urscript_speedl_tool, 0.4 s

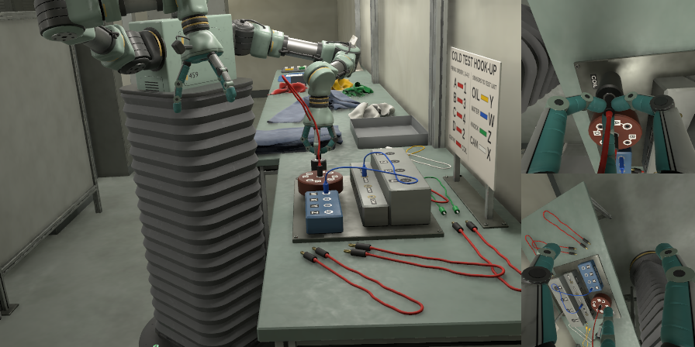R -122 194 1224, 15 97 -21, -57 26 78, 142, tips 0 -82 147, 71 41 147, -71 41 147. L 144 458 1646, -7 100 -2, 94 7 34, 10, tips 0 14 131, 9 -6 131, -12 -7 132. Base. Camera 561, -2 29 96, 100 8 0

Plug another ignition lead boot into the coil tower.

speedl(in_tool([0.000, 0.000, 0.000, 0.00, 0.00, 0.00]), a=5) # right
rq_move(0) # right
set_thumb([0.000, 0.000, 0.000]) # right
set_index([0.000, 0.000, 0.000]) # right
set_middle([0.000, 0.000, 0.000]) # right
speedl(in_tool([0.000, 0.000, 0.000, 0.00, 0.00, 0.00]), a=5) # left
rq_move(255) # left
set_thumb([0.000, 0.000, 0.000]) # left
set_index([0.000, 0.000, 0.000]) # left
set_middle([0.000, 0.000, 0.000]) # left
set_base([0.000, 0.000, 0.000])
